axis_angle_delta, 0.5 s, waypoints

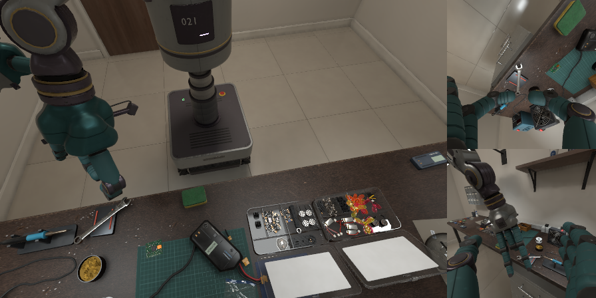R 564 -441 292, 83 55 -7, 55 -83 -3, 202, tips 0 -119 232, 37 116 235, 0 116 235, -37 116 235. L 726 -304 143, 31 -18 -93, 77 62 14, 28, tips 0 30 208, 37 -161 209, 0 -27 211, -37 -160 210. Camera 983 -30 620, -53 8 -84, 18 98 -3

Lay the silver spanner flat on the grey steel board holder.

right position: 0.0 0.0 0.0; rotation: -0.50 0.27 -0.82 0.3; thumb: 0.0 0.0 0.0; ring: 0.0 0.0 0.0
left position: -1.9 1.1 2.0; rotation: -0.57 -0.82 -0.04 8.0; gripper: 2.8; thumb: 0.0 0.0 0.0; index: 0.0 -0.3 -0.3; middle: 0.0 0.0 0.0; ring: 0.0 -0.4 -0.4
